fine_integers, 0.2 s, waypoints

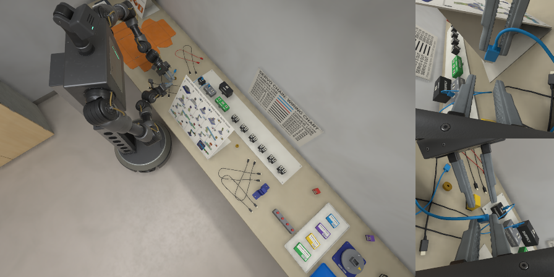R 361 149 935, 66 62 -42, 56 -4 83, 15. L 384 202 922, 54 -74 -40, -56 3 -82, 27. Base. Camera 405 -735 2284, 11 31 -94, 98 -17 6
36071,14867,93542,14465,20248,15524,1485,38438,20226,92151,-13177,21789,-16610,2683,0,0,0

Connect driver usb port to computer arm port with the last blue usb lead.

35424,17324,94236,15684,20732,16357,0,40653,22461,91879,-14183,23140,-15275,2683,1,0,-1
